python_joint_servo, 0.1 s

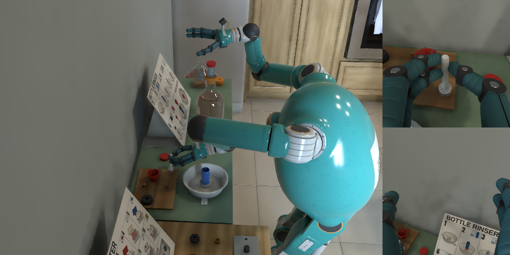R joints 67 49 2 130 52 -75 110, 522 -136 491, 83 55 -7, 55 -82 16, 126, tips 0 -75 146, 12 74 147, -12 74 147. L joints 106 27 -117 110 -154 105 53, 542 100 89, 90 32 -30, 34 -94 -1, 5, tips 0 10 145, 12 -13 146, -12 -11 146. Torso joints 453. Base. Camera -11 1469 1269, 27 -77 -57, -95 -32 -1
right.servo_j([1.164, 0.848, 0.042, 2.264, 0.913, -1.310, 1.916])
right.gripper.move(0.126)
right.move_thumb(0.000, -0.075, 0.146)
right.move_index(0.012, 0.074, 0.147)
right.move_middle(-0.012, 0.074, 0.147)
left.servo_j([1.850, 0.470, -2.039, 1.918, -2.693, 1.831, 0.917])
left.gripper.move(0.005)
left.move_thumb(0.000, 0.010, 0.145)
left.move_index(0.012, -0.013, 0.146)
left.move_middle(-0.012, -0.011, 0.146)
torso.move(0.453)
base.move(0.000, 0.000, 0.000)

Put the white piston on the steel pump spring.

right.servo_j([1.160, 0.847, 0.042, 2.265, 0.912, -1.309, 1.915])
left.servo_j([1.958, 0.483, -2.067, 1.980, -2.602, 1.813, 0.955])
left.gripper.move(0.000)
left.move_thumb(0.000, 0.005, 0.143)
left.move_index(0.012, -0.008, 0.145)
left.move_middle(-0.012, -0.007, 0.145)
